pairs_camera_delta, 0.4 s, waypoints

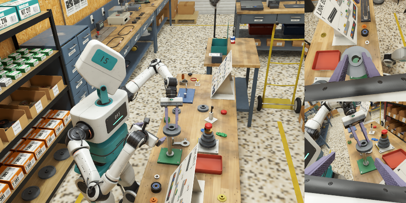R 2 156 1472, 29 -3 96, 83 51 -23, 128. L 113 143 1646, 0 99 -16, -99 1 11, 43. Base. Camera 1203, -7 -86 -51

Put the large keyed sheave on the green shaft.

R: position x=+0 y=+0 z=+0 | L: position x=-17 y=+18 z=+4 rotation rx=+0.5 ry=+6.2 rz=+3.5 grip=-10
